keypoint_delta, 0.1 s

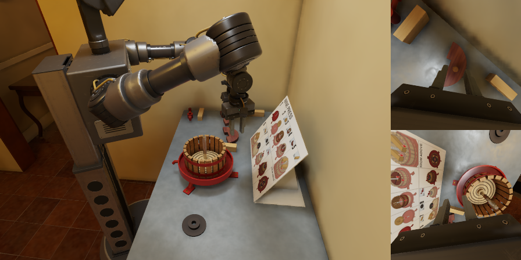R 126 524 740, 0 100 0, -96 0 -28, 30. L 154 697 1231, -11 93 34, 95 0 30, 38. Base. Camera 783, -4 57 82, 100 7 0

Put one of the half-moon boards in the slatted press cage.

R500500500500501500500501500 L500502500500500499500500500 B500500500
